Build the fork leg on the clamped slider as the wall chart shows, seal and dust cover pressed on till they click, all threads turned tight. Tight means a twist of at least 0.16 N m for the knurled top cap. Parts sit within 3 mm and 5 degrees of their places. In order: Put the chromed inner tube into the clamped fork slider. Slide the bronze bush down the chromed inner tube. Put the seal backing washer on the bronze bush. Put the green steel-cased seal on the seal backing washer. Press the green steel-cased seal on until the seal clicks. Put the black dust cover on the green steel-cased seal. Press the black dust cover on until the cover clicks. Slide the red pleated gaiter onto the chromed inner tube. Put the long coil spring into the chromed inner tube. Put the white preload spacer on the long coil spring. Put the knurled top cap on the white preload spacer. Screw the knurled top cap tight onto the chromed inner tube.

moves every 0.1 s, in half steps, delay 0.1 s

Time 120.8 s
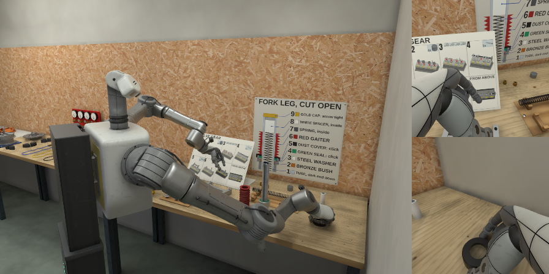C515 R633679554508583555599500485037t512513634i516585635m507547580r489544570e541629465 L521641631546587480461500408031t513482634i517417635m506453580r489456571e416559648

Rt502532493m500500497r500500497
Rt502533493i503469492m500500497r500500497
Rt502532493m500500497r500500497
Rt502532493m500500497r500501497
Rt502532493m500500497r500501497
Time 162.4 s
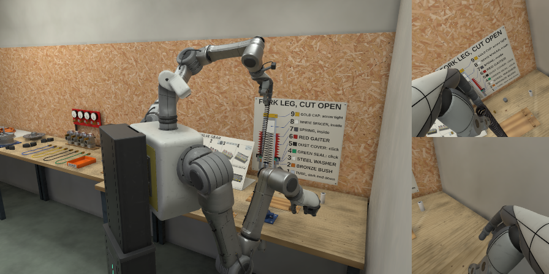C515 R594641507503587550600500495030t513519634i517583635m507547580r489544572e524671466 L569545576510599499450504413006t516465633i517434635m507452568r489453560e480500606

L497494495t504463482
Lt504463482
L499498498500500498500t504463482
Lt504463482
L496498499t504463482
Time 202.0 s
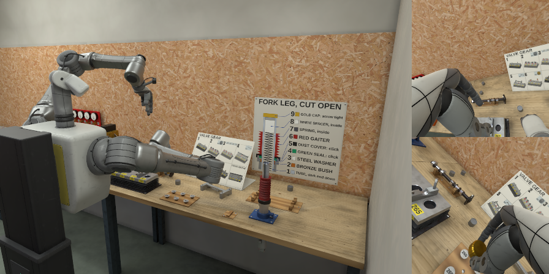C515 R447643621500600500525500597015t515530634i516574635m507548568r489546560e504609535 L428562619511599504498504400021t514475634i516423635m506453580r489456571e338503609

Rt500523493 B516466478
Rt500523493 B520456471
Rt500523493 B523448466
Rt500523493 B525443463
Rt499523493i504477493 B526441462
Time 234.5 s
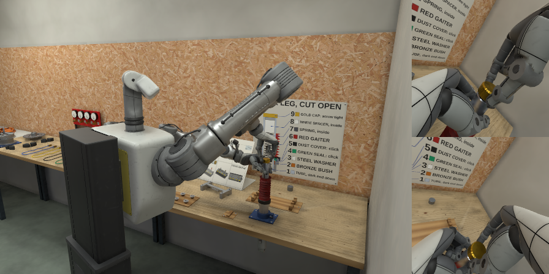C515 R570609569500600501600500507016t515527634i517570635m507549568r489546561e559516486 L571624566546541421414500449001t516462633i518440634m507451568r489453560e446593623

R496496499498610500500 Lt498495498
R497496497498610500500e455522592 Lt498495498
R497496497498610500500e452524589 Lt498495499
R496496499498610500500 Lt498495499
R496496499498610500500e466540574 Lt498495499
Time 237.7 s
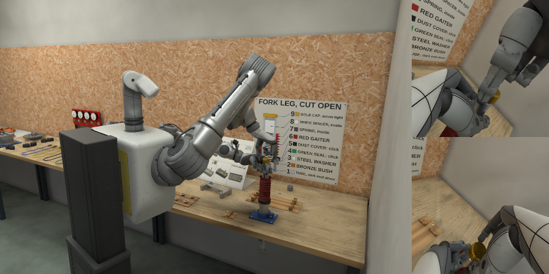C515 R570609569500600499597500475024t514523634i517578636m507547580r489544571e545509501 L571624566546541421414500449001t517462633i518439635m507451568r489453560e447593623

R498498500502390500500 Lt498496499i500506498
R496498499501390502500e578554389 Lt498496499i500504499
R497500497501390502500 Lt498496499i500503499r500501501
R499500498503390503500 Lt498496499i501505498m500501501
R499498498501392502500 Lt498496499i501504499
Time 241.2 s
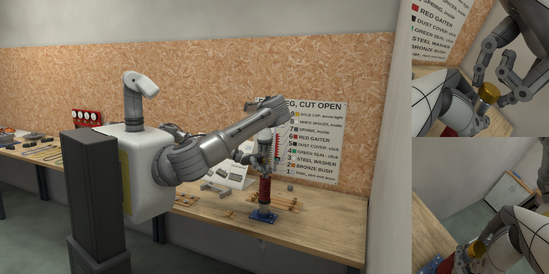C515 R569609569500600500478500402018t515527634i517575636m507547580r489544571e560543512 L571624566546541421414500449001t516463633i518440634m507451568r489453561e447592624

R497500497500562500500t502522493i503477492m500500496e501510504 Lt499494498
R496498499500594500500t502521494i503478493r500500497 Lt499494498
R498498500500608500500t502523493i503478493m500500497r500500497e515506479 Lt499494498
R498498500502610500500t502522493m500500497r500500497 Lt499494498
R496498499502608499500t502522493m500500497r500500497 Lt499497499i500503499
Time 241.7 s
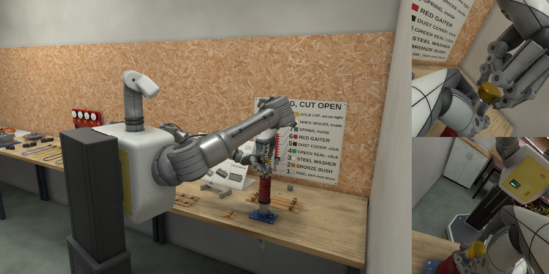C515 R569610569501600499421500439015t515529634i517572635m507547575r489544566e563543509 L571624566546541421414500449001t516463633i518440634m507452568r489453561e447593624

R496498499502608500500t502522494m500500497r500501497e552518414 Lt499496499i500504499m500500501
R498498500502610500500t502522494m500500497r500501497e558532397 Lt499495499i500505499
R498498500502610500500t502522493m500500497r500501497e549524392 Lt499494499i501507498
R498498501502610500500t502523493m500501497r500501498 Lt499495499
R498498501504610501500t502523493e510462408 Lt499495498
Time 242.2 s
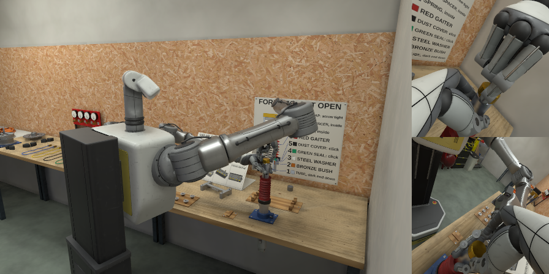C515 R569610569501600498406501534015t515529634i517572635m507547570r489545561e575545484 L571624566546541421414500449001t516462633i518439635m507451568r489453561e446593624

R498498501504608499500t502523493m500501498r500501499 Lt499495498m499500500
R498496501502602499500t502523493e476422447 Lt499495499
R498498501502590500500t502523493 Lt499495499
R497498503502578499500t502523493e444398511 Lt499495499m501500500
R497498503502564499500t502522493 Lt499495499
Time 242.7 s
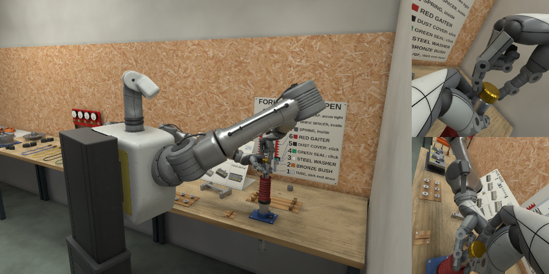C515 R569610570500600499470501595015t515529634i517572635m507548567r489546560e571528466 L571624566546541421414500449001t517462633i518439635m506451568r489453561e446594623

R498496501502544499500t502523493 Lt499495499
R498498501502528499500t502523493e448444543 Lt499495499
R500498502500522498500t502524493e455458541 Lt499495498
R502496500500522498500t502523493e476480523 Lt499495498
R498498500500520500500t502523493 Lt499495498
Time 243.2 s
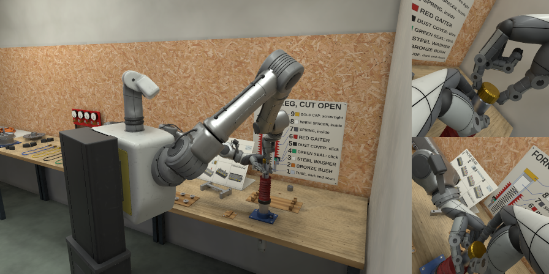C515 R570610570500600500503500600016t515528634i517571635m507548567r489546560e555507475 L571624566546541421414500449001t517462633i518439635m507451567r489453561e446594623

R494498499500520500500t502524493 Lt499496499
R498498500500522500500t502524493 Lt499495499
R500498500502522499500t502524493e536540478 Lt499495499
R498498501502522499500t502524493e533538483 Lt499496499i501506498
R498498501500530500500t502524493e531540489 Lt499495499i501507498
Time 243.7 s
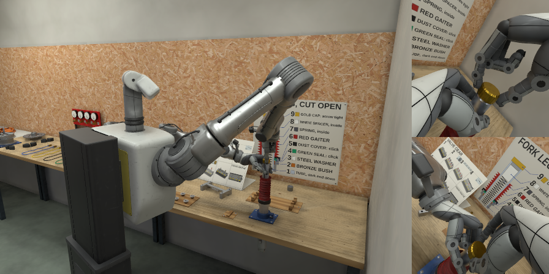C515 R569610570500600500522500598016t515528634i517571635m507548567r489546560e561512469 L571624566546541421414500449001t517462633i518439635m507451567r489453561e446593624

R498498500500560500500t502524493e538556497 Lt499495499
R500498500500592500500t502524493i502480494 Lt499495498
R500496500502608499500t502524493 Lt499495498
R498496501500610498500t502524493 Lt499495498
R498498501499610498500t502524493 Lt499495499
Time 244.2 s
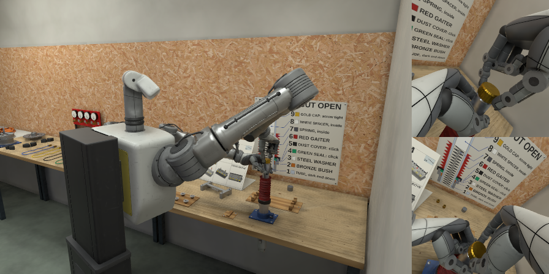C515 R570610569499600501580500560016t515528634i516571635m507548567r489546560e566520472 L571624566546541421414500449001t517462633i518439635m507451567r489453561e446593623

R498498500499610498500t502524493e450482611 Lt499495499
R499496498499610498500t502524493 Lt499496499
R497496497498612500500t502524493 Lt499496498
R497496497496612499500t502524493e451514599 Lt499496498
R496498499496610499500t502524493e448518594 Lt499495499
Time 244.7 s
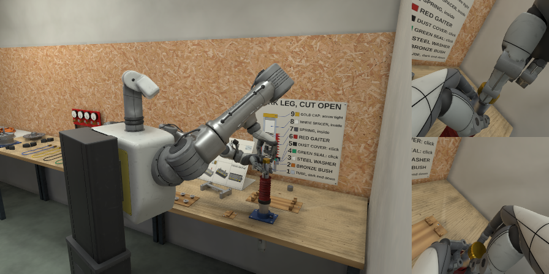C515 R570610569500600501593501464016t515527634i516570635m507548567r489546560e555517496 L571624566546541421414500449001t517462633i518439635m507451567r489453561e447593623

R494496499498610500500t502525493e454526586 Lt499496499
R494496499498610500500t502525492 Lt499496499
R495500495498610501500t502525492e452530579 Lt499495499
R497498497498600501500t502525492e412512590 Lt499495499
R494496501500562500500t502524493e428508567 Lt499495499
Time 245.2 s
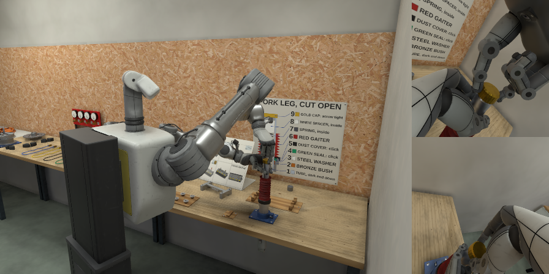C515 R570610569500600500520500402016t515528634i516571635m507548567r489546560e544521516 L571624565546541421414500449001t516462633i518439635m507451567r489453561e447593623

R495496503t502524493 Lt499495498
R498496500t502524493i504479493 Lt499495498
Rt502524493 Lt499495498
Rt501517496i503485496 Lt499496499
Rt500505499i500495499 Lt499496499
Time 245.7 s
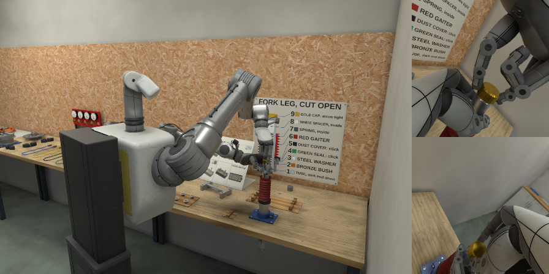C515 R570610569501600499502499400016t515529634i517572636m507548567r489546560e535521524 L571624566546541421414500449001t517462633i518439635m507451567r489453561e447593624

Rt500499500i499500500 Lt499496499
Ri499500500 Lt499495499
Rt500499500i500500499 Lt499495499
Rt500499500 Lt499495499
R497498497t499497500i500502500 Lt499495498
Rt499496500i500505500m500499504r500499504 Lt499495498
Rm500498507r500497506 Lt500495498
Rt500499500i500502500m500499509r500498508 Lt499495499
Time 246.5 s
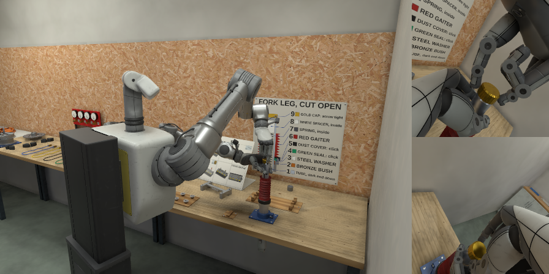C515 R569610569500600500503500400022t514524634i516576636m507548568r489546561e535521524 L571624566546541421414500449001t517462633i518439635m507451567r489453561e447593624

Rm500500507r500499506 Lt499495499
Rm500501505r500500505 Lt500495499
R499498498500490500500 Lt500495499
R499498498500452500500m500500502e510490484
R499498498500412500500
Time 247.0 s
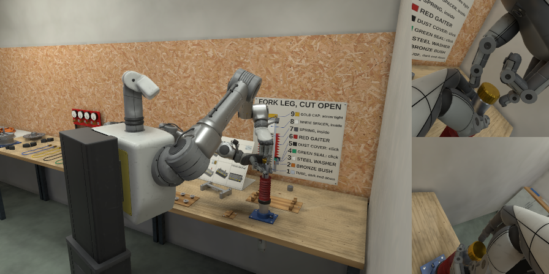C515 R569610569500600499505499400024t514523634i516579636m507547579r489544571e535521523 L571624566546541421414500449001t516462633i518439635m507451567r489453561e447592624

R499496498500394500500
R499496498500390500500m500500501
R498498500500390500500
R498500500502390500500e570488414
R498498500502390500500e594508399
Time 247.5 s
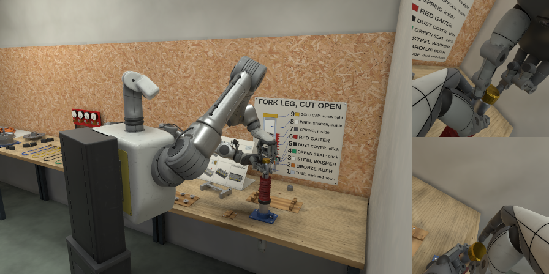C515 R570610569500600499582499443024t514523634i516579636m507547580r489544571e537509511 L571624566546541421414500449001t516462634i518439635m507451567r489453561e447593624

R500498498502390500500e601528391
R499498498502390500500
R498500500501390502500 Lt500498499i500504498
R496500499501390502500e576554391 Lt500497499i500505498m500501501
R497498497501390502500 Lt500498499i500504499m500501502r500501501
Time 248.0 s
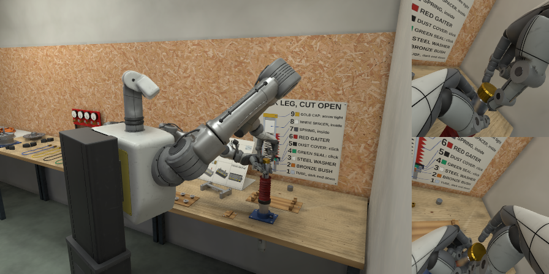C515 R570610570501600498592500539024t514523634i516579636m507547580r489544571e559514483 L571624566546541421414500449001t516463634i518439635m507451567r489453561e447593624

R499498496501390502500 Lt500497499i500505499
R499498498501394502500e515512448 Lt500497499i500504499
R498498500503412503500 Lt500497499
R500496502503432503500 Lt500497499m499500502r500500501
R500496502502440500500e507510506 Lt500497499
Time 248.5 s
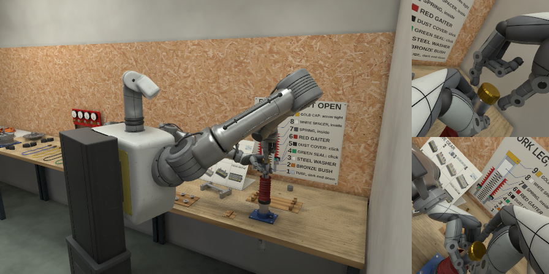C515 R569610569501600498522501597024t514523634i516579636m507547580r489544571e567520465 L571624566546541421414500449002t516463633i517439635m507452568r489454561e446593624

R498498501500440500500e541566491
R497500497500430500500e561610486 Lt500496499i501506498
R499500496500424500500 Lt500495499i501508498m500500501r500500499
R497498497500414502500 Lt500496499i501506498m501500500
R492498498498400501500 Lt500497499i501504499m500500501
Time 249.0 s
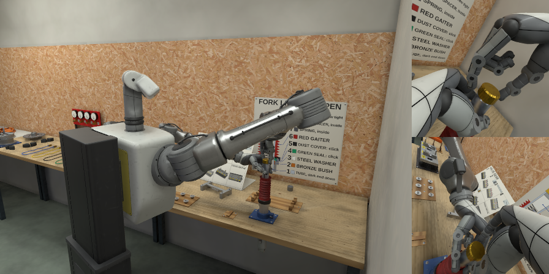C515 R570610570501600500463501593024t514523634i516579636m507547580r489544571e575535463 L571624566546541421414500449001t516463633i517440635m507452568r489454562e446593624

R494498499498392501500e510574587 Lt500497499
R496498499498388501500 Lt500497499m500500502r500500501
R494498499498388501500e482544617 Li500504499
R494500499498390500500
R497500497496390499500e459518618
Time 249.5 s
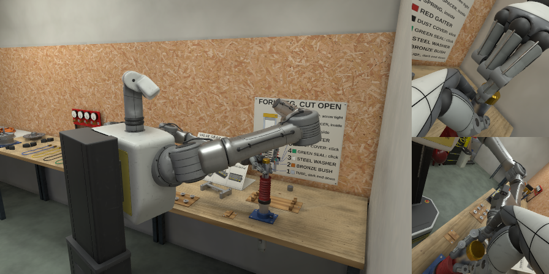C515 R569609570500600501403500522024t514523634i516579636m507547580r489544571e577552483 L571624566546541421414500449002t516464633i518439635m507452569r489454562e447592624

R497500497497390497500
R497498497497390497500e450498597
R499500498497390497500e444476585
R499496498497390495500e441450572 Lt500496499i501505498
R499496498497390495500e448448551 Lt500496499
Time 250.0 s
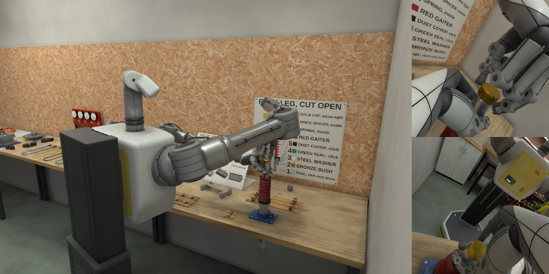C515 R569610569498600502429500430024t514523634i516579636m507547580r489544571e567552506 L571624566546541421414500449002t516464633i517439635m507452569r489454562e447592624

R501494496497418495500
R501496496497460495500e484490517 Lt500495499i500506498m499500500r500500499
Lt500494499i501507498m500500499
Lt500494499r500499498
Ri500499500 Lt500495498
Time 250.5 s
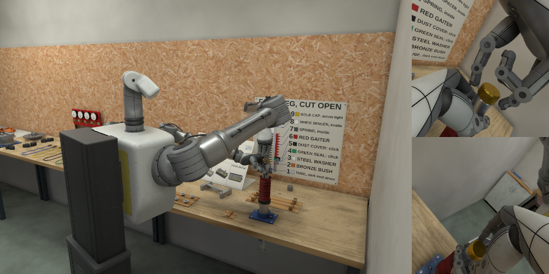C515 R569610569500600500479500402024t514523634i516579636m507547580r489544571e561543512 L571624566546541421414500449001t516463633i518440634m507451569r489454562e447593624

Rt500504500i500495500 Lt500494498
R499500498t501505500i500494500 Lt500494498m500500499
Rt501505500i500494500 Lt500494499
Rt501504500i500498500 Lt500495499
R499498498t500504499i501494499
Rt501512497i502485496m500500497r500500498
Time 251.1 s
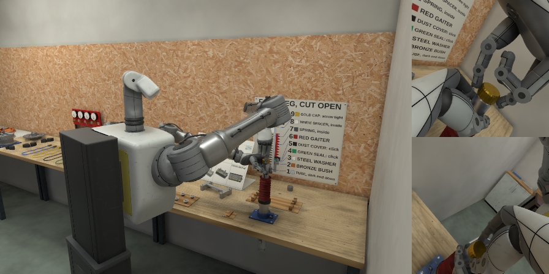C515 R569610569500600500479500402017t515527634i516575636m507547580r489544571e560543512 L571624566546541421414500449001t516463633i518440635m507451568r489453560e447592624

R499498498500528500500t501520494i503477493r500500497
R498498500500572500500t502522493i503477492m500500496r500500497e501512504
R498498500500600500500t502523493i504476492m500500497r500500497
R496498499502608499500t502522493m500500497r500500497e519500474
R496498499502610499500t502522493m500500497r500500497
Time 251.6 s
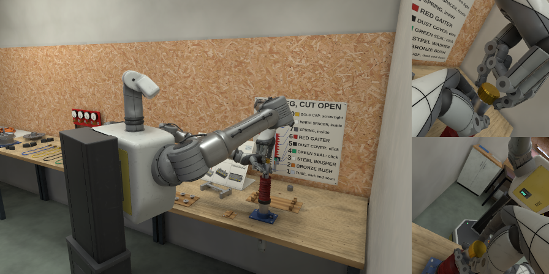C515 R569610569500600499432500426015t515529634i517573635m507547575r489544567e562544510 L571624566546541421414500449001t516463633i518440635m507451567r489453560e447592624

R498498500502612500500t502522493m500500497r500501497 Lt500496499i500505499
R498498500501612502500t502522493m500500497r500501497e552518412 Lt500497499i500504499m500500501r500500501
R498498500502612500500t502522493m500500497r500501497e557528394 Lt500496499i500506498
R498498500502610500500t502522493m500500497r500501497e546520386 Lt500495499i501508498
R498496500504610501500t502522493m500501497 Li501508497r500500499
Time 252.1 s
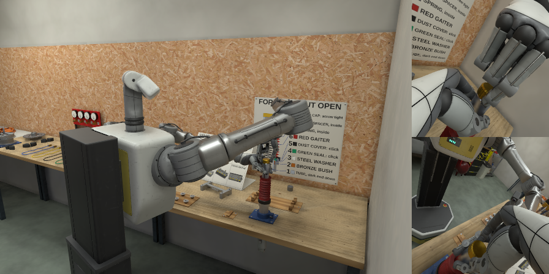C515 R569610569501600498402501518015t515529634i518572635m507547571r489545562e573544490 L571624566546541421414500449001t516463633i517439635m507451568r489453561e446593624

R498496501504610499500t502522493r500501499
R498496501502610499500t502522493m500501499e489434425 Lt500495498
R498496501504602499500t503523493m500501499 Lt500495498i501507498
R498498501504586499500t503523493i502478493e459408482 Lt500495498
R498498501502576499500t503523493
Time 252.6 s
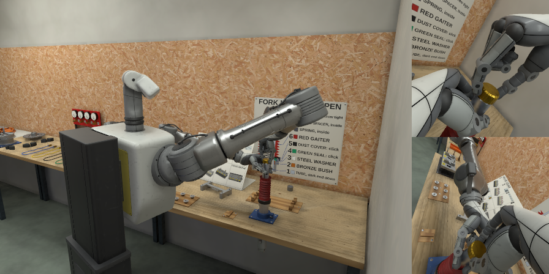C515 R570610570500600499459501591016t515528634i518572635m507549568r489546561e573532467 L571624566546541421414500449001t517462633i517439635m507451568r489453560e446593623

R497496503500560498500t503523494
R498496501502540500500t503523493
R498498501502526499500e451450542
R502496500500522498500t504525492e458462539 Lt500496499m500501500
R502496500499520498500t504524493e481484520
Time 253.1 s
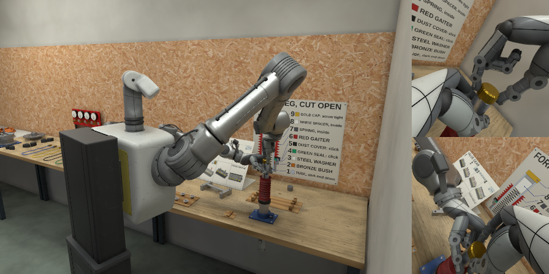C515 R570610570500600500500500600016t515527634i518571635m507549567r489546561e557509473 L571624566546541421414500449001t517462633i517439635m507451568r489453560e446594623

R498498500500520500500
R496498499500520500500
R499498498502522500500
R498498500502522499500
R500496502500522498500e530536487
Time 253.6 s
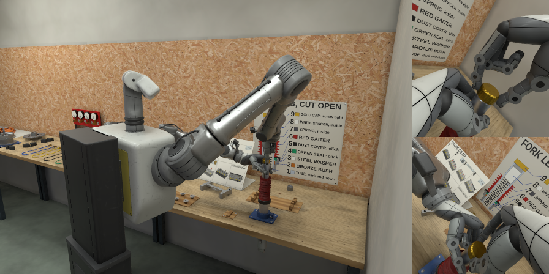C515 R569610569500600500518501598016t515528634i518571635m507549567r489546561e560511470 L571624566546541421414500449001t516463633i517439635m507451567r489453560e446593623

R500498502500530500500e529538493
R498498501500560500500e533550500
R500496500500592498500
R500496500500608498500
R498496501500610498500e469482593 Lt499495499
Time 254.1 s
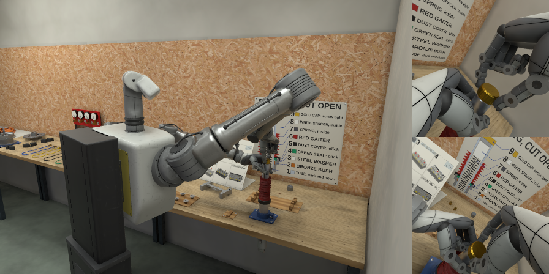C515 R570610569500600500566500575016t515527634i517571635m507549567r489546561e566520469 L572624566546541421414500449001t516462633i517439635m507451567r489453560e446593624

R498496501500610498500 Lt499495499
R498496500499610498500e446482610 Lt499495499
R499496498499612498500 Lt499495499
R499496498499612498500e447502607 Lt499495499
R498496500498610500500 Lt499495498
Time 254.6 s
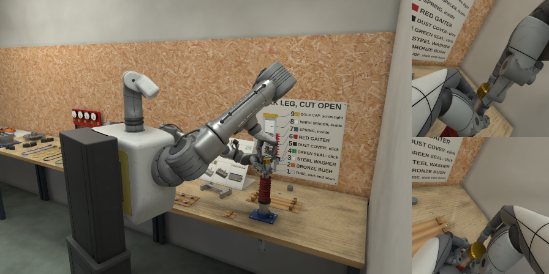C515 R570610569500600501599500484017t515527634i517571635m507549567r489546561e556516492 L571624566546541421414500449001t516462634i517439635m507451568r489453560e447593623

R496496499498610500500t506525493i502481494e457526591 Lt499495498
R497496497498612500500e456530586 Lt499496498i501508497
R496496499498612501500t506526492 Lt499496499
R497498497498610501500e456536578 Lt499496499
R497498497498600501500e421518588 Lt499496499
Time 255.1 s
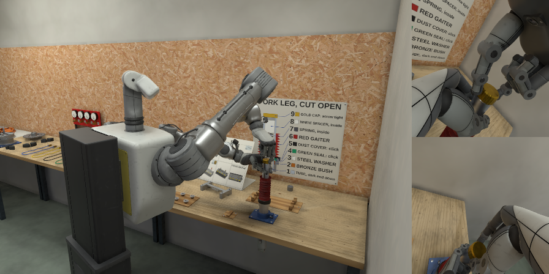C515 R570610569500600501539500408016t515527634i517571635m507549567r489546561e546520513 L571624566546541421414500449001t517462633i518440634m507451568r489453560e447593623

R492496500500562500500e433510566 Lt499495499
R491494502500522500500e472512530 Lt499494499
Rt506523493i502479493 Lt499494499
R496496499t506523493 Lt499494498
Rt506524493 Lt500494498i501505499
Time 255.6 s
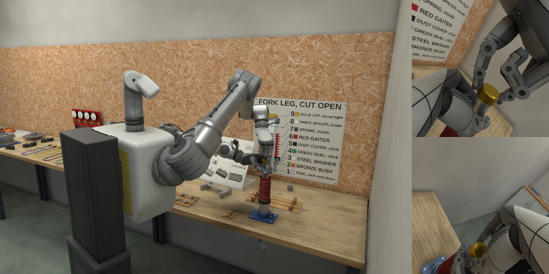C515 R570610569501600500503500400016t515529634i517572636m507549567r489546561e535521524 L571624566546541421414500449001t516463634i518441634m507451568r489453560e447593624

Rt504517496i502485496 Lt500491497i502508497
R494496499t501505499i500495499 Lt501485495i503515494m500500501r500500501
Rt500499500i501500500 Lt501483494i503517493
Lt501483494
Rt500499500i500500499 Lt501483494i501515494
Ri499500500 Lt501484495r500500499
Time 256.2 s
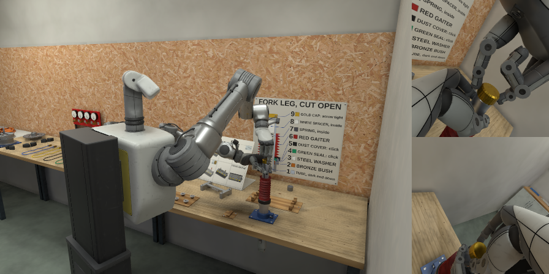C515 R570610569500600500503500400018t515527634i517574636m507549567r489546561e535521524 L571624566546541421414500449000t517461633i521442634m507451567r489453561e447592624

Rt500497500i500503500 Lt501484494m500501500
Rt499495500i500505500m500499504r500499503 Lt501483494
Rt500496500m500499506r500498506 Lt501483494
Rt500499500i499502500m500500506r500497507 Lt501484495
Rm500500507r500499506 Lt501484495
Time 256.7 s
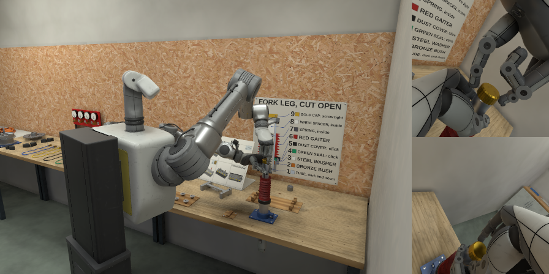C515 R570610569500600500503500400025t514523634i517579636m507548571r489545564e535521524 L571624566546541421414500449000t517462633i519442634m507451567r489453560e447593623

Rm500500506r500500505 Lt501484495
R499498498500490500500i500499500m500499505r500500503 Lt501483494
R499498498500452500500e512490482 Lt501483494
R499498498500414500500 Lt501483494
R499496498500394500500 Lt501484494
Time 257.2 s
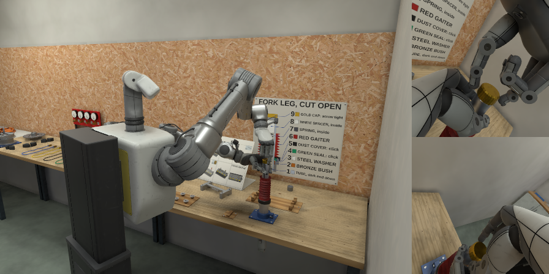C515 R570610569500600499517499401024t514523634i516578636m507547579r489543571e535519522 L571624566546541421414500449000t517462633i519442634m507451567r489453560e447593623

R496496499500400498500 Lt501484494m500500501
R494496499502440499500 Lt501484494
R496498499502478500500 Lt502483494
Lt501484494
Lt502484494
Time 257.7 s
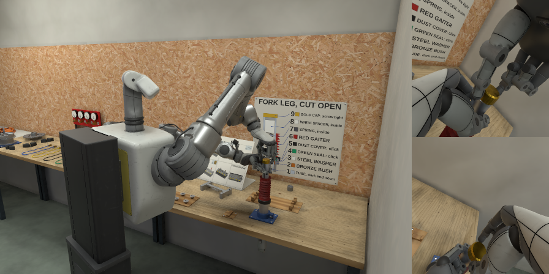C515 R570610569500600500573500432023t514523634i516578636m507547580r489543571e536510513 L571624565546541421414500449000t517461633i519442634m507451567r489453560e447593623

Rt500502500i500497500 Lt502484495
R494498499t501505500i500494500 Lt502484494
R492498498i500494500 Lt502483494
Rt501504500i500493500 Lt502483494
Rt500501500i500497499 Lt502483494
